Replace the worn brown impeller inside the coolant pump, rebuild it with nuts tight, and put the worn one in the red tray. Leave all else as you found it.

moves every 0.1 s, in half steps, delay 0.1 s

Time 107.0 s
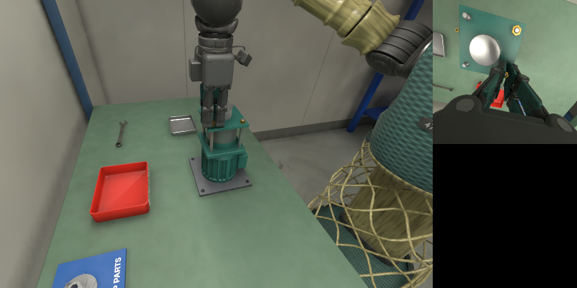C538 R502563348500600501525501403008e532483463

R502500500500484500500
R502500498500444500500e494516502
R502500498500410500500
R502500498500394500500e491526507
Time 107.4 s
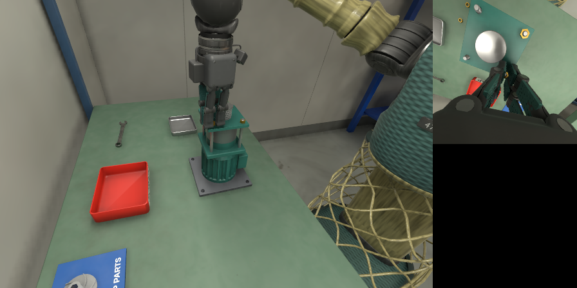C538 R502563348500600501558501419008e531485463

R502500498500392500500
R502500498500394498500e492524505
R502500498500394498500
R502500498500392500500e492524505
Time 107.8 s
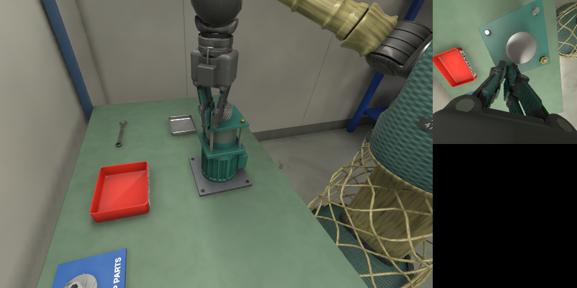C538 R502563348500600501599500485008e529490464

R502500498500392500500
R502500498500394498500e492524503
R502500498500394498500
R502500498498394498500e494522504
